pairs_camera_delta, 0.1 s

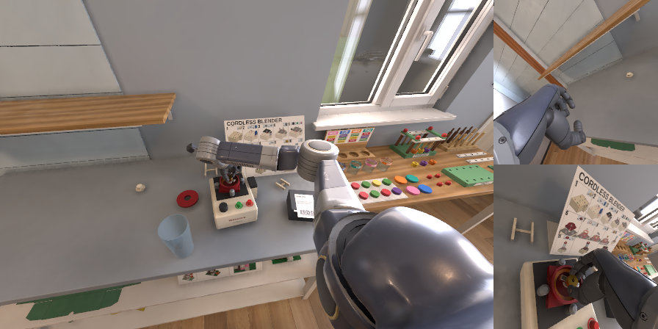R -73 49 734, 0 77 64, 45 -57 69, 17, tips 14 30 124, 23 62 126, 6 61 125, -10 42 56, -22 42 51. L -510 172 295, -21 56 80, 57 74 -36, 15, tips 17 -25 106, 17 -68 108, 6 -44 74, -10 -40 66, -21 -39 59. Base. Head -33 39. Camera 655, 0 -77 -64

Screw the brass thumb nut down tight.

R: position x=+0 y=+0 z=+0 rotation rx=+0.0 ry=-1.1 rz=-1.0 grip=-15 thumb thumb_x=+1 thumb_y=+4 thumb_z=-1 index index_x=+0 index_y=-2 index_z=-1 middle middle_x=+0 middle_y=-1 middle_z=-1 ring ring_x=-1 ring_y=+0 ring_z=+0 little little_x=+0 little_y=+0 little_z=+0 | L: position x=+0 y=+0 z=+0 index index_x=+0 index_y=+0 index_z=+0 middle middle_x=+0 middle_y=+0 middle_z=+0 ring ring_x=+0 ring_y=+0 ring_z=+0 little little_x=+0 little_y=+0 little_z=-1 | base forward=+0 left=+0 turn_left=+0.0
